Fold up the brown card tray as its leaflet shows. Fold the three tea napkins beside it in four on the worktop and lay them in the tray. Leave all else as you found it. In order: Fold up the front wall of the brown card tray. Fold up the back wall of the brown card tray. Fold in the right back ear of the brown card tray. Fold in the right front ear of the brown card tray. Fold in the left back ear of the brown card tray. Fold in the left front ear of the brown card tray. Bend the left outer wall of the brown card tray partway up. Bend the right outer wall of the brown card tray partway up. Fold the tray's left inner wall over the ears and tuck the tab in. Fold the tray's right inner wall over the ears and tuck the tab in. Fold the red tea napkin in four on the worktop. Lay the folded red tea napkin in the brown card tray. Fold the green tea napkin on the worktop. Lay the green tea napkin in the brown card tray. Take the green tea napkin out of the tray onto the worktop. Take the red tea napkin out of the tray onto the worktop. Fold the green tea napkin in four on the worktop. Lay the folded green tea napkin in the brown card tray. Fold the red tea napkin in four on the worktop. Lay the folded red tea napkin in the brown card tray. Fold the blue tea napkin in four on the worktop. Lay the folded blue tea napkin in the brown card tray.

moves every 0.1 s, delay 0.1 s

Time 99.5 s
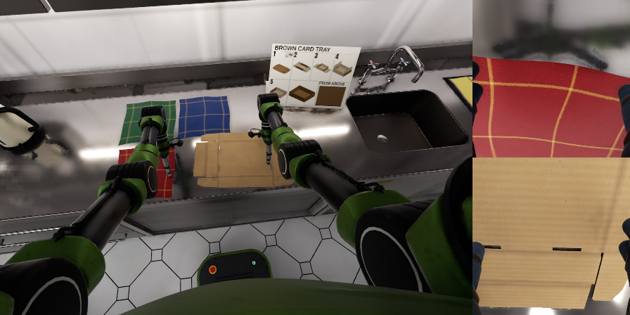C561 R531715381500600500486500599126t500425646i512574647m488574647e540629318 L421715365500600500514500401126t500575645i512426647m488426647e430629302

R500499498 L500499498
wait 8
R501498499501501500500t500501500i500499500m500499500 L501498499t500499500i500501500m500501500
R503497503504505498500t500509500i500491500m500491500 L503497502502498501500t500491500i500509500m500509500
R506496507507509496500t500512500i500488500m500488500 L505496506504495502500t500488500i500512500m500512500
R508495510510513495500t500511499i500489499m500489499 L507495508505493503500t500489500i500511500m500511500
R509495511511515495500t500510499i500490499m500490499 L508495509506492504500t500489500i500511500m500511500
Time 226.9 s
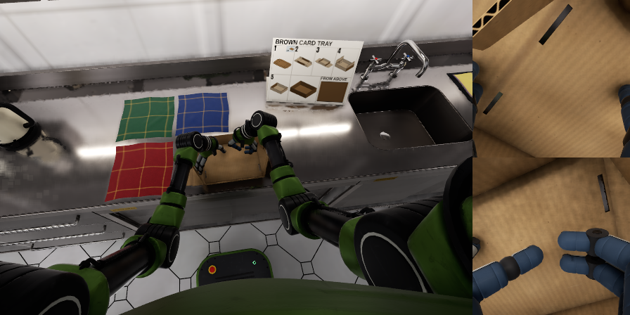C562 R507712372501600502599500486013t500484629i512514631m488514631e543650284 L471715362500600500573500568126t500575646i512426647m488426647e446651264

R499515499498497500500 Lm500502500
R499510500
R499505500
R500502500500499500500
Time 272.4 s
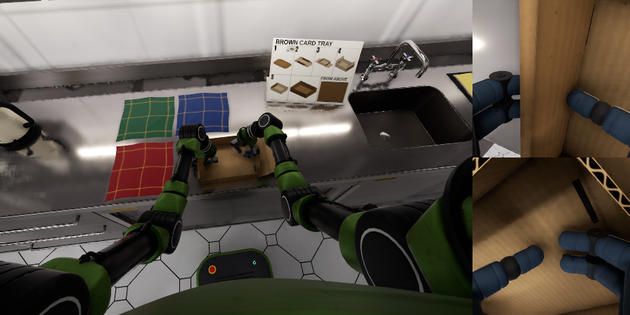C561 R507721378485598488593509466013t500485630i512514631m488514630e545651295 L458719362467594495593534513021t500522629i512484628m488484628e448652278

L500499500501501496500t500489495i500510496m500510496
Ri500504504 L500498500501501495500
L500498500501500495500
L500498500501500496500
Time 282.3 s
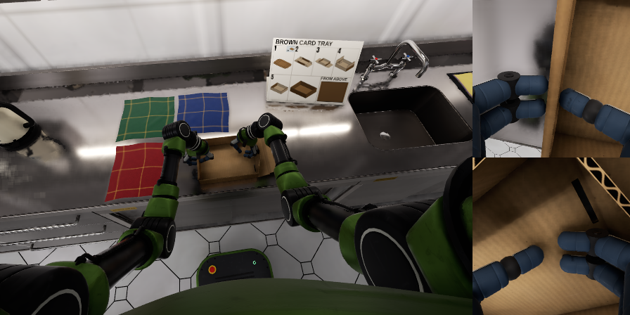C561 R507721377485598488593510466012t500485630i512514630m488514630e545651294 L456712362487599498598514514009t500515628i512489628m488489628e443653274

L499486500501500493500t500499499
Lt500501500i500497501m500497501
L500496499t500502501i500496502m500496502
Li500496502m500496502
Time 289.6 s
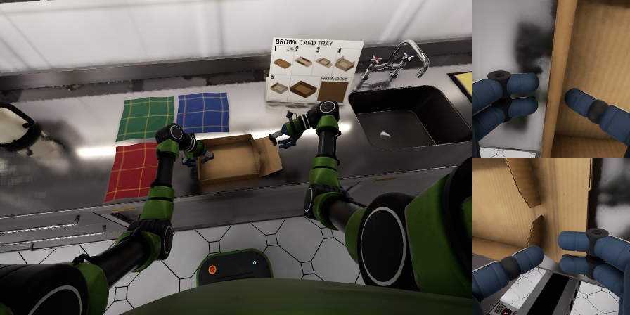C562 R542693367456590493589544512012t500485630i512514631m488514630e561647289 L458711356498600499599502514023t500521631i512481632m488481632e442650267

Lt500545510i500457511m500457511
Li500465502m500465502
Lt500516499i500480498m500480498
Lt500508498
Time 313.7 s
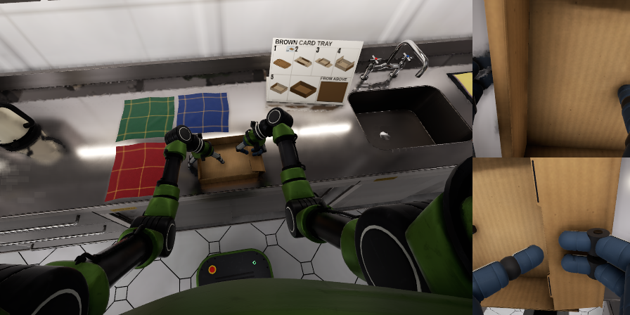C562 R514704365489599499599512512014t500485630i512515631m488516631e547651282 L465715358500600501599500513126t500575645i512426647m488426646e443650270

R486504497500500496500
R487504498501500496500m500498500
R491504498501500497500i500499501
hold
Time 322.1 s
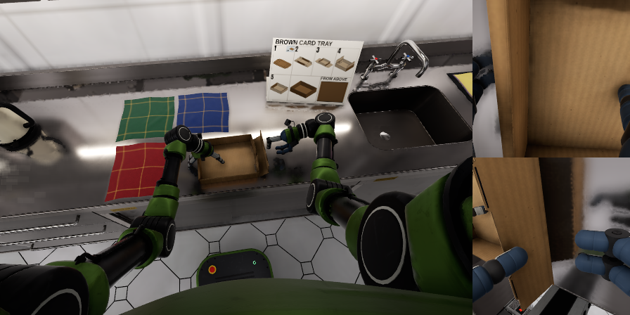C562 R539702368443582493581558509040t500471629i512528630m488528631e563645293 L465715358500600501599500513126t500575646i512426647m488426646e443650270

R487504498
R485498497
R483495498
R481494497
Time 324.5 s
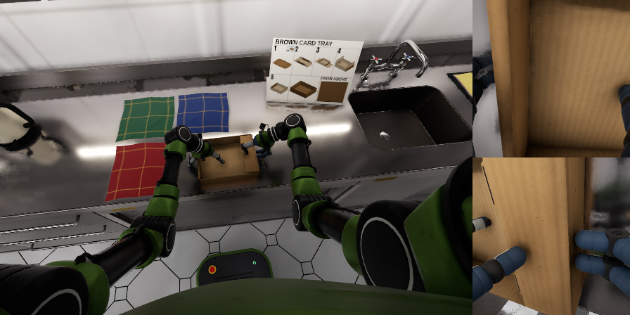C561 R516711370460591494591541511041t500470630i512528630m488528631e552653290 L465719364500600501599500513126t500575645i512426647m488426646e443653275

hold
R499503499501500499500
R499506499501500498500
R499509499501500497500
R499510499500499497500 Lt500494502
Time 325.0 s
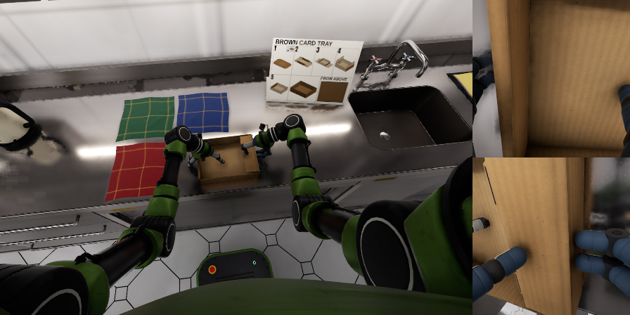C561 R516711370461592495591540512040t500471630i512528630m488528631e552653290 L465719364500600501599500513126t500575645i512426647m488426646e443653275

R500510500500499497500
R501510500501500496500
R502509500501500495500
R503507500501500494500
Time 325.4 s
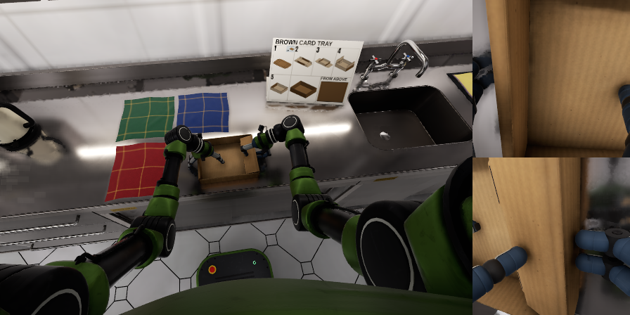C561 R516714370464593495592536512040t500471630i512528630m488528631e551653290 L465719364500600501599500513126t500575645i512426647m488426646e443653275

R504506500501500493500
R505505500501500492500t500501499
R504505500
hold
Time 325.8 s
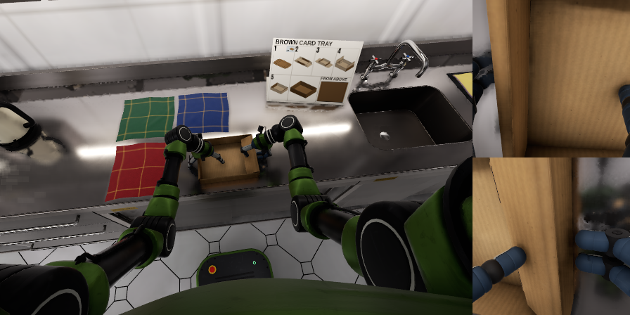C561 R517716371470595496595530513042t500469629i512528630m488528631e551653290 L465719364500600501599500513126t500575645i512426647m488426646e443653275

Rt500503500
hold
Rt500504500
R501501500 Lt500494503
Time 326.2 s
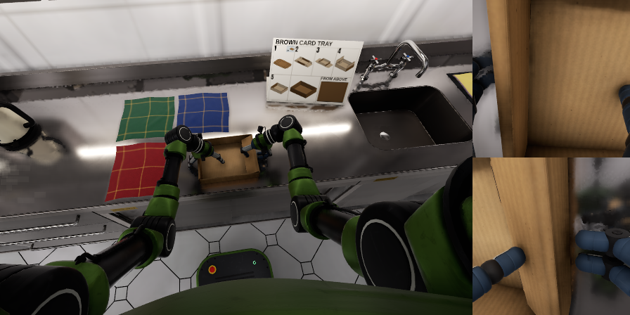C561 R518716371472596496595528513042t500469629i512528630m488528631e551654290 L465719364500600501599500513126t500575645i512426647m488426646e443653275

hold
R501501500500500499500t500501500i500496500m500496500
R502502500501501494500i500495500m500495500
R502503500501501490500t500499500m500495500
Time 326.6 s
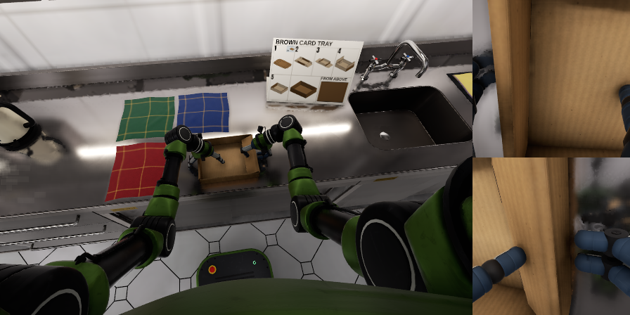C561 R518716371473596496595528513040t500470630i512526630m488526631e551654290 L465719364500600501599500513126t500576645i512426647m488426646e444653275

R503504500502501486500t500501500i500495500m500495500 Lt500493503
R503505500502501484500t500501500i500495500m500495500
R503505500502500484500t500500501i500495500m500495500
R503505500502500485500i500495500m500495500
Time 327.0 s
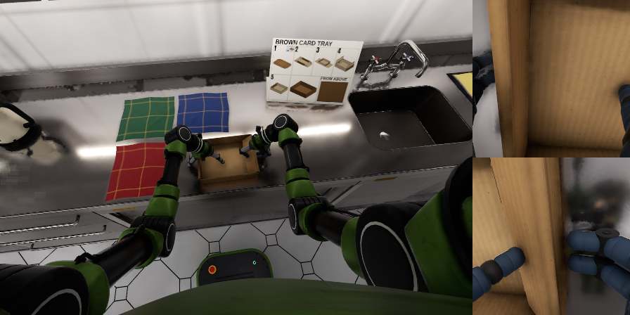C561 R519717371486599498598514512034t500469629i512520630m488520631e549654289 L465719364500600501599500513126t500575646i512426647m488426646e443653275

R503504500502500487500i500495500m500495500
R503504500502500488500i500495500m500495500
R503503499501500489500i500495500m500495500 Lt500493502
R503503499501500490500i500495500m500495500
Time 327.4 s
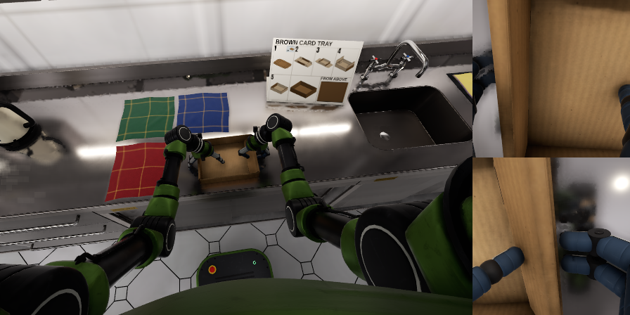C561 R520718371500600501599500513029t500468630i512515630m488514631e548654288 L465719364500600501599500513126t500575646i512426647m488426646e443653275

R502502499501500491500i500495500m500495500
R502502499501500492500t500501500i500495500m500495500
R501502499501500493500i500495500m500499500
Rt500506498i500498498m500497498
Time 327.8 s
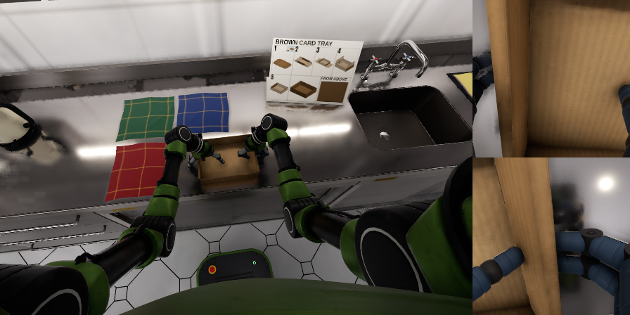C561 R520718371509600501599491513024t500468630i512510631m488510631e546654288 L465719364500600501599500513126t500575645i512426647m488426646e443653275

R501502499500500496500t500511495i500495496m500494496
R501501499500500496500t500515493i500492494m500491494 Lt500494503
hold
Rt500512496i500491496m500491496
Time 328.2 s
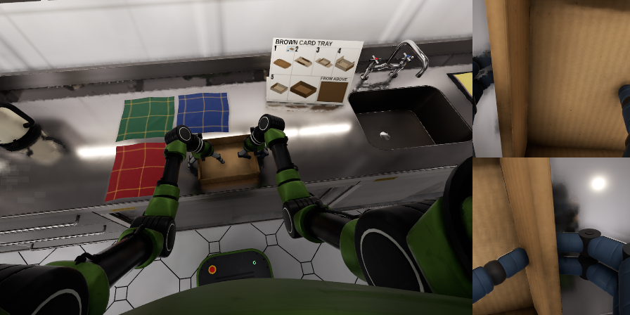C561 R521719371513599502598486513018t500473627i512508629m488508629e546654287 L465719364500600501599500513126t500575645i512426647m488426646e443653275

Rt500511496
Rm500490495
Ri500491495
hold
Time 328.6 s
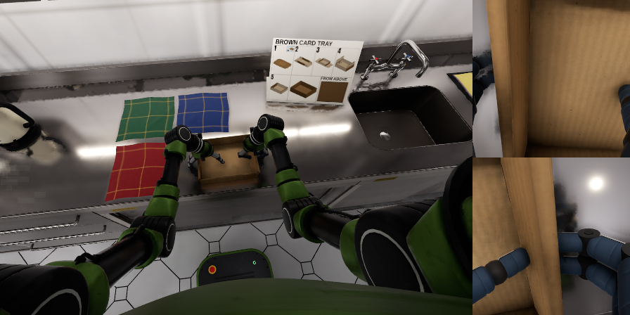C561 R521719371514599502598486513017t500474627i512508629m488508630e545654287 L465719364500600501599500513126t500575646i512426647m488426646e443653275

R499500499
hold
Rt500512495i500490494m500490494
R500500499500500501500t500513494i500489493m500489493
Rt500514494i500488493m500487493
R501500499500500502500
R501499500500500502500
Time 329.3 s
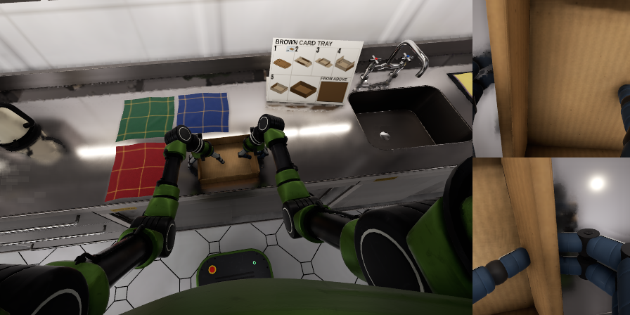C561 R521719371513599502598486513016t500474627i512507629m488507630e545654287 L465719364500600501599500513126t500575646i512426647m488426646e443653275

R501499500500500502500
R501499500500500502500
R502499500
R502499500500500502500
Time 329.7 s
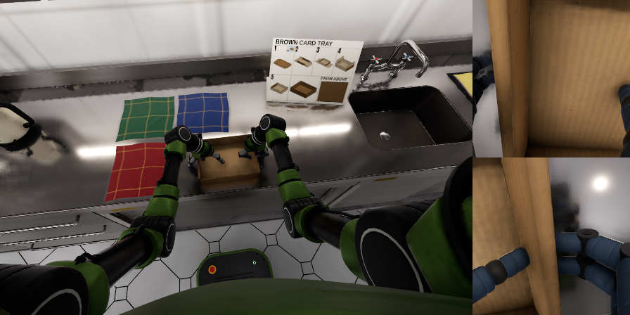C561 R521719371511599501599489513015t500474627i512507629m488506630e546654287 L465719364500600501599500513126t500575646i512426647m488426646e443653275

hold
R502500500500501502500
R503500500
hold
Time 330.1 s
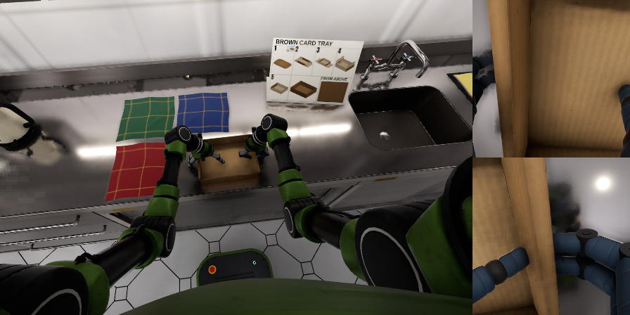C561 R521719371509600501599491513015t500474628i512506629m488506630e546654287 L465719364500600501599500513126t500575645i512426647m488426646e443653275

R503499500500500500500
hold
hold
hold
R502499500500500503500 Lt500492503
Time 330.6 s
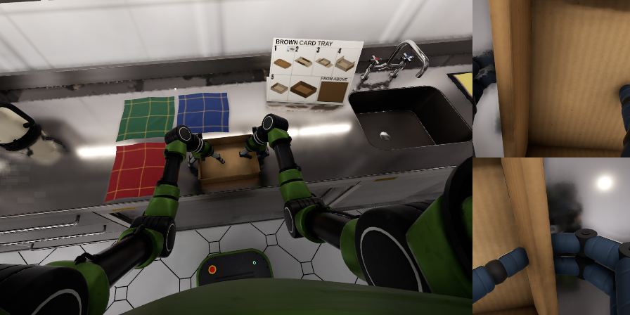C561 R522719371509600501599491512015t500473628i512506629m488506629e547654287 L465719364500600501599500513126t500576645i512426647m488426646e444653275

R501499500500500505500
R501499500499500508500
R501499500499500509500
R501499500499500510500
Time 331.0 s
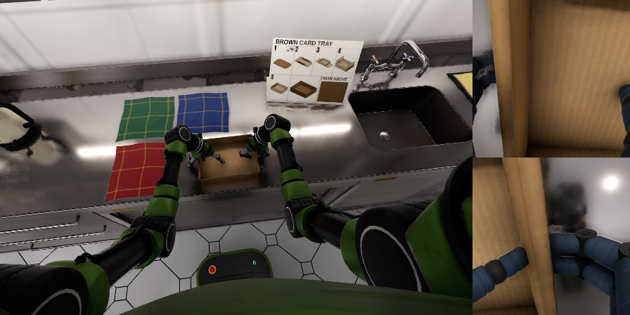C561 R522719371503600501599497513015t500473628i512505629m488505629e547654287 L465719364500600501599500513126t500575645i512426647m488426646e444653275

R500499500499500510500
R500499499499500510500
R500499499499500510500
R500499499499500508500
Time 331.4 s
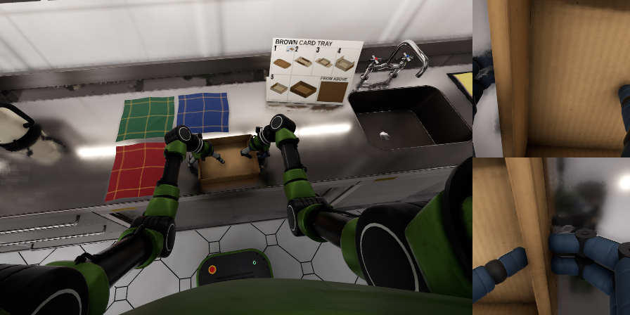C561 R521719371493600499599507513015t500473628i512505629m488505629e549654288 L465719364500600501599500513126t500575645i512426647m488426646e443653275

R499499499499500506500
hold
R499499499
hold
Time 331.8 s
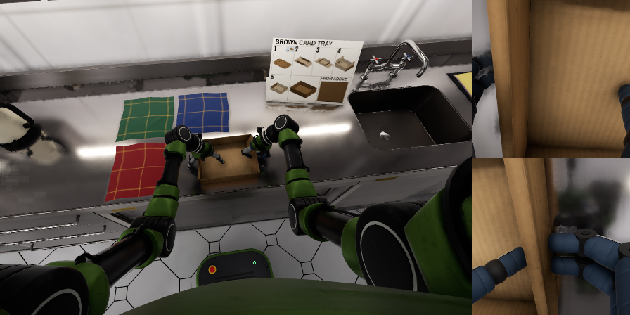C562 R522715365487599499598513512015t500473628i512505629m488505629e550650282 L465715358500600501599500513126t500575646i512426647m488426646e443650269

hold
R497499499500500498500t500508497i500495498m500495497
R495498499501500494500t500500501i500499500m500499500
R493498499502500489500t500498500i500501500m500501500
R492499499502500485500t500497500i500502500m500502500
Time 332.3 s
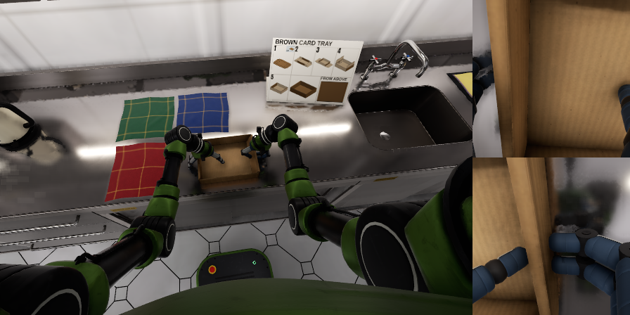C562 R521715365490600499599510512017t500473629i512507630m488507630e549650282 L465715358500600501599500513126t500575646i512426647m488426646e443650270

R492501498502500482500t500497499i500502499m500502499
R493502498503500481500
R493502498503500480500i500499498
R494502499503500480500t500499500m500498498
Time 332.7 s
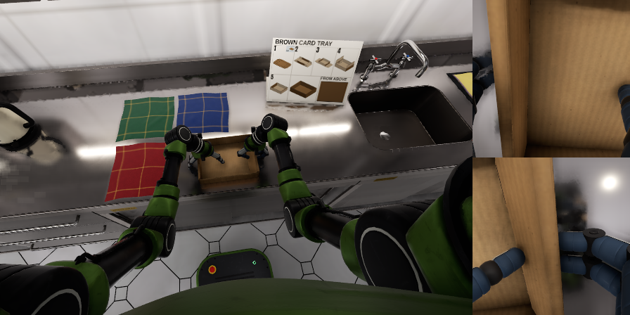C562 R520715365508600501599492512026t500469628i512512630m488512631e546651282 L465715358500600501599500513126t500575646i512426647m488426646e443650270

R494502499502500481500m500496497
R495502499502500483500i500495497m500495497
R495501499502500487500t500499502i500498499m500498499 Lt500494502
R496501499t500502501i500497499m500497499
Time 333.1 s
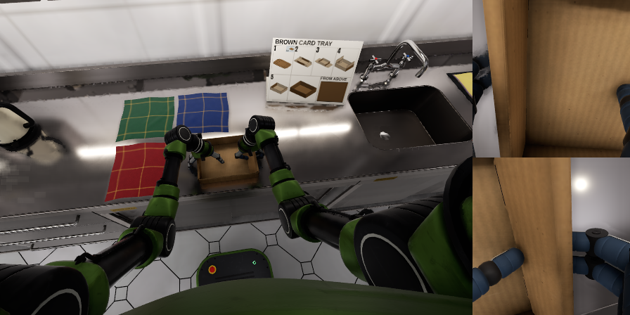C562 R519715365527596503596473512028t500468628i512514630m488514631e543650282 L465715358500600501599500513126t500573646i512426647m488426646e443650270

Rt500505499i500495498m500495498 Lt500496501
R498501499t500508497i500493496m500492496
Rt500506498i500493497 Lt500496502
Rt500502500i500494498m500494498 Lt500497502
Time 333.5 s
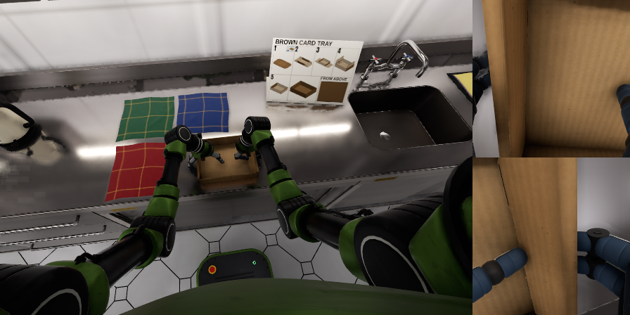C562 R519715365532595504594468511025t500472627i512515630m488514631e542650282 L465715358500600501599500513126t500573646i512426647m488426646e443650270

Rt500499501i500496499m500496499
Rt500498501i500497499
Rt500498501m500497499 Lt500497501
Rt500500499i500494497m500494497 Lt500497501
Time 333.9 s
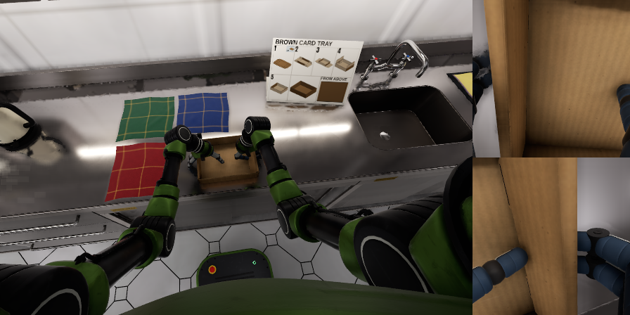C561 R519719371532595504594468512027t500471628i512515631m488515632e542654288 L464719364500600501599500513126t500574646i512426647m488426646e443653275

R499501499500499500500t500507497i500490495m500490494 Lt500498501
R500501499t500514493i500485492m500485491
R501501499t500515493i500484491m500484491
R500499499500500501500t500515493i500485492m500484492
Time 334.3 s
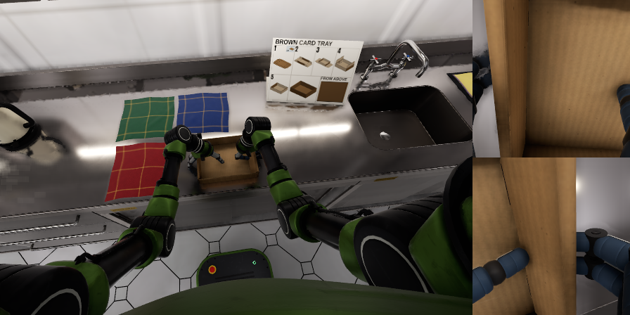C562 R520716365531595504594468512022t500473627i512512629m488512629e542650282 L465715358500600501599500513126t500574646i512426647m488426646e443650270

R500499499499500502500i500486494m500486494 Lt500499501
R500498499499500503500 L500506497
R500498499499499504500i500489495m500489495
R499497500500499505500 Lt500500499
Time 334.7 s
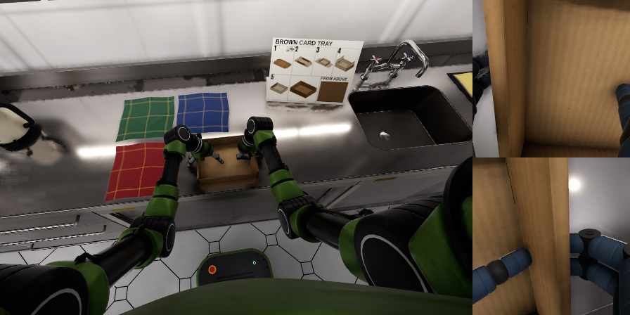C561 R520719371529595503595470512014t500477626i512508628m488508628e542654288 L464718364500600501599500513126t500573647i512426647m488426646e443653275

R500499500500500506500t500512495i500487494m500487494 Lt500500499
R501499500499500506500 Lt500500499
R501499500499500506500t500512495i500486493m500487493 Lt500501500
R500499500499500506500
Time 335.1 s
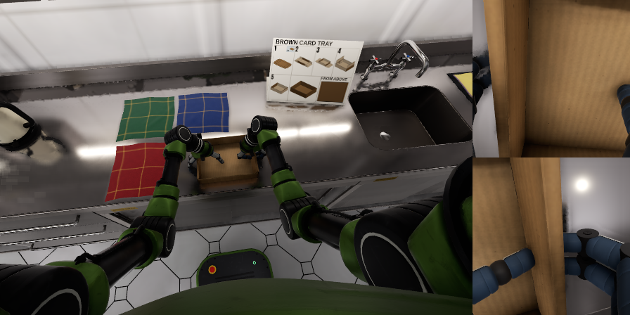C561 R521719371523597503596476513011t500479626i512506629m488506629e544654287 L464719364500600501599500514126t500574645i512426647m488426646e443653275

R499499500500500505500
R499499499500500504500i500489494m500489494
hold
Lt500501499
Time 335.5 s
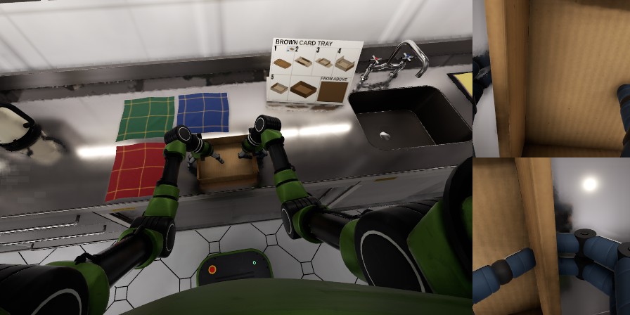C561 R521719371518598503597482513008t500480626i512505629m488505629e545654287 L464719364500600501599500514126t500574646i512426647m488426646e443653275

Lt500502499
hold
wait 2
R499499500
R500499500
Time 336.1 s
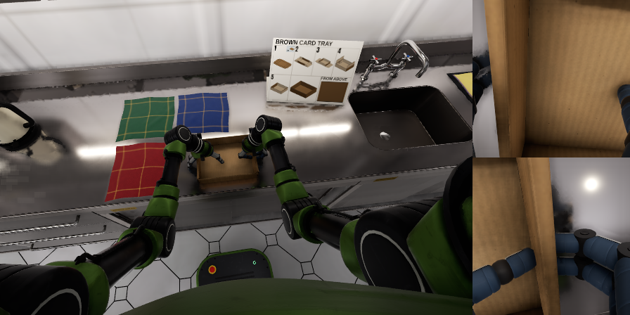C561 R521719371518598502598482513007t500480626i512505629m488504629e545654287 L464719364500600501599500514126t500574646i512426647m488426646e443653275

Rt500512494i500488494m500488494
R501499500 Lt500502499
R501499501
R501500501t500512494i500488494m500488494 Lt500503499
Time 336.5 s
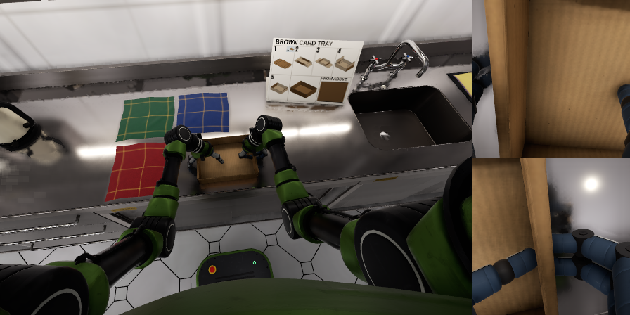C561 R521719371518598502598482513004t500482626i512503628m488503629e545654287 L464719364500600501599500514126t500574645i512426647m488426646e443653275

R502500501 Lt500503500
R502500500500500499500
hold
R502501500500500498500
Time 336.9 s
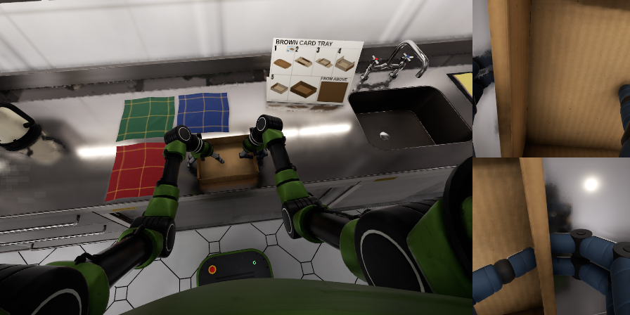C561 R522719371518598502598482513003t500482626i512502629m488502629e545654287 L464719364500600501599500514126t500576646i512426647m488426646e443653275

R502501500 Lt500501499
R502501500500500498500
R502501500
Lt500500499
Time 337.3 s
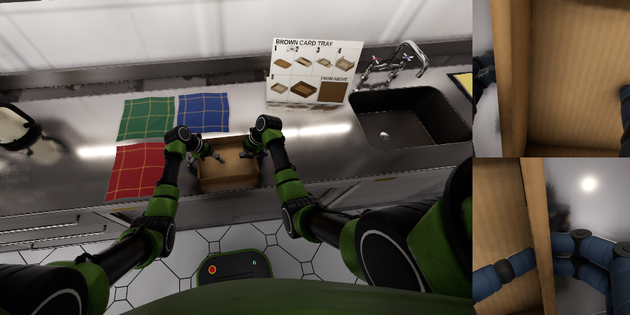C561 R522719371519598502597480513003t500482626i512502629m488502629e545654288 L464719364500600501599500514126t500576645i512426647m488426646e444653275

hold
Lt500499500
L502506497
hold
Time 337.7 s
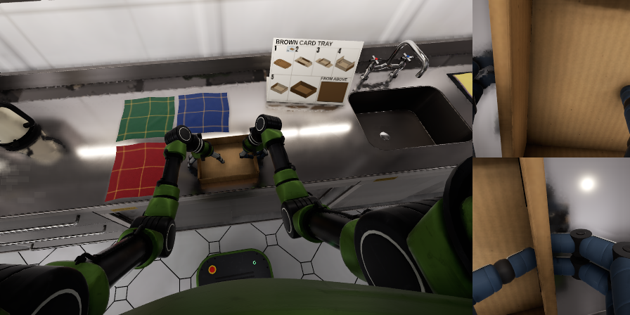C561 R522719371520598502597480513003t500481626i512502629m488502629e545654288 L464719364499600501599500514126t500576644i512426647m488426646e444653275

Lt500498501
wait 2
R501501500501500498500 Lt500498501
R501501500501501496500 Lt500498502
R501501500502501493500
R501501500501500491500 Lt500497502
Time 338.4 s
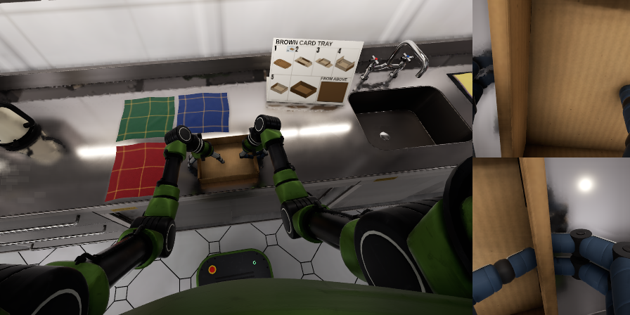C561 R522719371522597503597478512003t500482626i512502629m488502629e545654287 L465719364500600501599500514126t500576645i512426647m488426646e444653275

R501501500501500490500
R501501500501500490500
R502502500501500491500
R502502500501500492500
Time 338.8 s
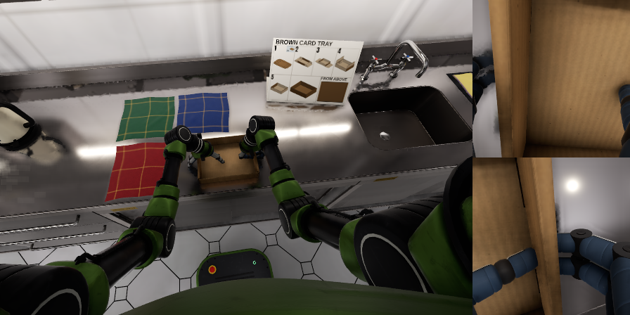C561 R522719371532595504594468512003t500482626i512502629m488502630e543654288 L465719364500600501599500514126t500576646i512426647m488426646e444653275

Lt500497501
hold
Ri500488492m500488492
Lt500497501
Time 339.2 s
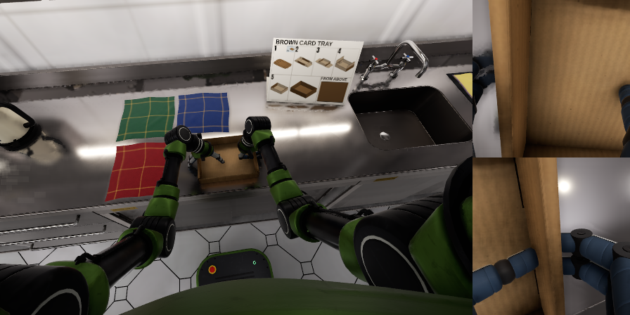C561 R523719372537593505592463512003t500482625i512502630m488502630e542654288 L465719364500600501599500514126t500576645i512426647m488426646e444653275

hold
hold
R501500500500500500500
hold
Rt500511495i500488491m500488491
Lt500496501
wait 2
Lt500497502
hold
Rt500508497i500491494m500491494
